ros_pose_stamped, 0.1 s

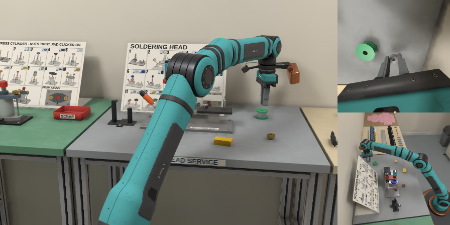R 992 -92 45, 0 0 -100, 82 57 0, 21. Camera -568 -568 468, 82 49 -28, 51 -86 0
pose: {position: {x: 0.9919, y: -0.0918, z: 0.0446}, orientation: {x: -0.463, y: -0.886, z: 0.000, w: 0.001}}
gripper: {position: 0.0209}

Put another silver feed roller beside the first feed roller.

pose: {position: {x: 0.9564, y: -0.0752, z: 0.0920}, orientation: {x: -0.367, y: -0.930, z: -0.001, w: 0.000}}
gripper: {position: 0.0004}
